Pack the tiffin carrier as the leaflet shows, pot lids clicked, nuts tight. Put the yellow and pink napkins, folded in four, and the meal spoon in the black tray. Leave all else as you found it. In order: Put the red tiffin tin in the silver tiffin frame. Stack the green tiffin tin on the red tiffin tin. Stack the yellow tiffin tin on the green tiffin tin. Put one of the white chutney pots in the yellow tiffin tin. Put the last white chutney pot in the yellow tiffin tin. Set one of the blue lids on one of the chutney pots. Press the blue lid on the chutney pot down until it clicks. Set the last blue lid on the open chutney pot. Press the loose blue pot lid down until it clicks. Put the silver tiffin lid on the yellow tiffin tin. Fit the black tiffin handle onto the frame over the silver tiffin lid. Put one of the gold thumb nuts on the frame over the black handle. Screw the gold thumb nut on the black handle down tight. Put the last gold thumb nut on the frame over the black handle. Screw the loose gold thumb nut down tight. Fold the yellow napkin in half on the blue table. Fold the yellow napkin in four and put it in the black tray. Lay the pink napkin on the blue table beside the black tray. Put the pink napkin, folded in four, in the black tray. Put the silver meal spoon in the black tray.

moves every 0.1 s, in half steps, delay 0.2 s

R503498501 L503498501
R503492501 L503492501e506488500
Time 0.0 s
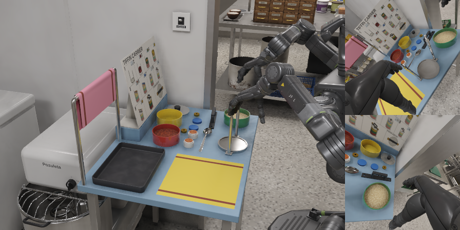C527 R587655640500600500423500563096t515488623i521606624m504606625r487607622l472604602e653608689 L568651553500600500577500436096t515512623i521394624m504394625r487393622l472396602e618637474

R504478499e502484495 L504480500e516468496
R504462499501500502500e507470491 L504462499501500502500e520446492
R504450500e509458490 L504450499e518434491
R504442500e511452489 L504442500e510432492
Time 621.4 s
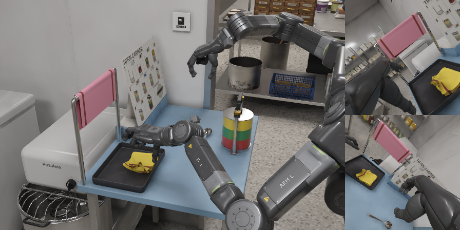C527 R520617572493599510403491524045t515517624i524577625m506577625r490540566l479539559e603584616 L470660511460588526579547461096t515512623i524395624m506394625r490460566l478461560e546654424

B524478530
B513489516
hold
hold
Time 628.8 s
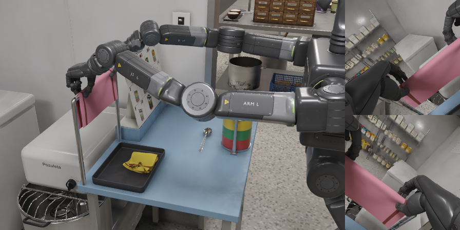C527 R438618578467594501407467515015t515531625i524562627m507560627r490540566l479539559e554590590 L424618531479596518587526459015t516469625i524438627m507440627r490460566l478461560e519600473

Rr500500497 Lm499506497r500500497l501499497
Rl501500497 Lr500500497
Rr500500497 Ll500500498
Rr500500497l501501498 Lm500506498r500500497l500500498
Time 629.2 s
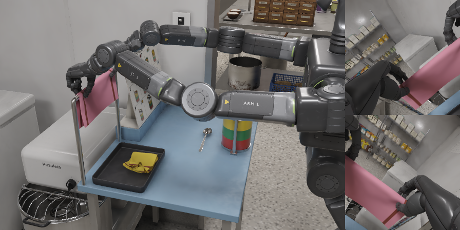C527 R438618578467594501407467516015t515531625i525561627m507559627r490540563l479540557e554590590 L424618531479596518587526459015t516469626i525438627m506441626r490460562l479460556e519600473

Rl500500498 Ll500500498
Rr500500497l500500498 Lr500499498l500499498
Rl500500498 Lr500499498
Rr500501498l500501498 Ll500499499
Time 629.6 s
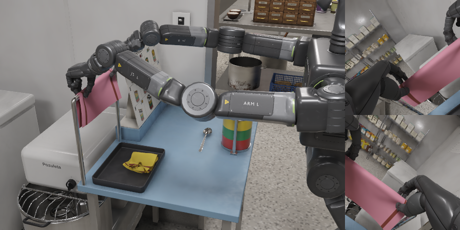C527 R438618578467594501407467516015t515531625i525561627m507559627r490540560l479540554e554590590 L424618531479596518587526459015t516469626i525438627m507441626r490460559l479460553e519600473

Li498510497r500499499
Rl500501499
Rr500501499 Lr499499499
hold
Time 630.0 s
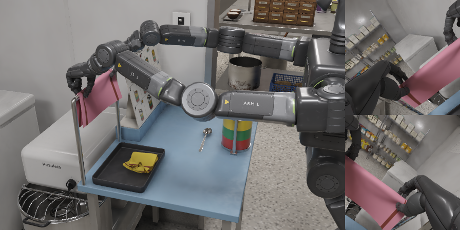C527 R438618578467594501407467516015t515531625i525561627m507559627r490541559l478541552e554590590 L424618531479596518587526459015t516469626i524438627m507441626r490459558l478459553e519600473

Rr500501499
Rr500501499
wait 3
R507498497 L506500500
R507496497 L507496497
R507494497
